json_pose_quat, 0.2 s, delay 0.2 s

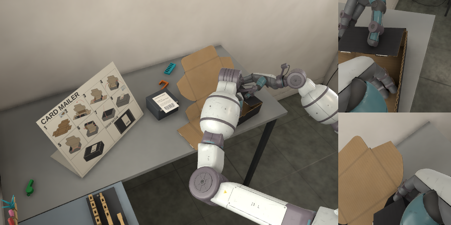R 888 -4 78, -2 93 -36, 95 -10 -31, 95, tips 23 0 154, 30 115 154, 6 116 154. L 754 114 45, -47 20 -86, -61 62 49, 71, tips 21 -12 153, 30 -104 155, 6 -104 154. Base. Camera 91 745 1081, 61 -27 -75, -41 -91 0
{"right": {"position": [0.888, -0.004, 0.078], "rotation": [0.463, -0.668, -0.485, -0.322], "gripper": 0.095, "thumb": [0.023, 0.000, 0.154], "index": [0.030, 0.115, 0.154], "middle": [0.006, 0.116, 0.154]}, "left": {"position": [0.754, 0.114, 0.045], "rotation": [0.182, 0.387, -0.882, -0.196], "gripper": 0.071, "thumb": [0.021, -0.012, 0.153], "index": [0.030, -0.104, 0.155], "middle": [0.006, -0.104, 0.154]}, "base": [0.000, 0.000, 0.000]}

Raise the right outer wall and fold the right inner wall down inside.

{"right": {"position": [0.915, -0.030, 0.087], "rotation": [0.526, -0.717, -0.397, -0.226], "gripper": 0.104, "thumb": [0.021, -0.004, 0.153], "index": [0.030, 0.119, 0.155], "middle": [0.006, 0.119, 0.154]}, "left": {"position": [0.753, 0.114, 0.034], "rotation": [0.193, 0.383, -0.880, -0.203], "gripper": 0.082, "thumb": [0.021, -0.013, 0.154], "middle": [0.006, -0.127, 0.156]}}
